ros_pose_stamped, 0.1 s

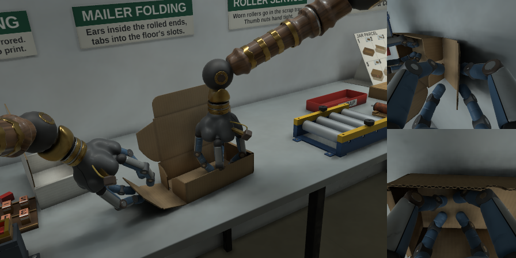R 610 -61 821, 4 1 -100, 59 81 3, 31, tips 0 -25 178, 26 -8 178, 0 26 179, -26 0 179. L 583 195 867, 9 -68 -73, -76 42 -49, 45, tips 0 33 180, 31 0 179, 0 -32 179, -32 1 180. Base. Camera -94 362 1283, 83 -41 -38, -47 -88 -8
right_pose: {position: {x: 0.6102, y: -0.0612, z: 0.8210}, orientation: {x: 0.309, y: 0.951, z: 0.009, w: 0.017}}
right_gripper: {position: 0.0314}
right_thumb: {thumb_x: 0.0000, thumb_y: -0.0246, thumb_z: 0.1780}
right_index: {index_x: 0.0259, index_y: -0.0084, index_z: 0.1780}
right_middle: {middle_x: 0.0000, middle_y: 0.0265, middle_z: 0.1789}
right_ring: {ring_x: -0.0265, ring_y: 0.0002, ring_z: 0.1787}
left_pose: {position: {x: 0.5825, y: 0.1953, z: 0.8669}, orientation: {x: 0.407, y: -0.835, z: 0.351, w: 0.119}}
left_gripper: {position: 0.0453}
left_thumb: {thumb_x: 0.0000, thumb_y: 0.0333, thumb_z: 0.1799}
left_index: {index_x: 0.0315, index_y: 0.0001, index_z: 0.1790}
left_middle: {middle_x: 0.0000, middle_y: -0.0316, middle_z: 0.1791}
left_ring: {ring_x: -0.0323, ring_y: 0.0006, ring_z: 0.1795}
base: {forward: 0.0000, left: 0.0000, turn_left: 0.000}

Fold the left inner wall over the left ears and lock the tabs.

right_pose: {position: {x: 0.6105, y: -0.0615, z: 0.8090}, orientation: {x: 0.311, y: 0.950, z: 0.011, w: 0.024}}
right_gripper: {position: 0.0358}
right_thumb: {thumb_x: 0.0000, thumb_y: -0.0296, thumb_z: 0.1800}
right_index: {index_x: 0.0359, index_y: 0.0026, index_z: 0.1840}
right_middle: {middle_x: 0.0000, middle_y: 0.0261, middle_z: 0.1787}
right_ring: {ring_x: -0.0267, ring_y: 0.0004, ring_z: 0.1787}
left_pose: {position: {x: 0.5830, y: 0.1854, z: 0.8846}, orientation: {x: 0.402, y: -0.825, z: 0.375, w: 0.128}}
left_gripper: {position: 0.0434}
left_thumb: {thumb_x: 0.0000, thumb_y: 0.0313, thumb_z: 0.1789}
left_index: {index_x: 0.0316, index_y: 0.0001, index_z: 0.1793}
left_middle: {middle_x: 0.0001, middle_y: -0.0319, middle_z: 0.1791}
left_ring: {ring_x: -0.0309, ring_y: 0.0001, ring_z: 0.1793}
base: {forward: 0.0001, left: 0.0001, turn_left: 0.000}
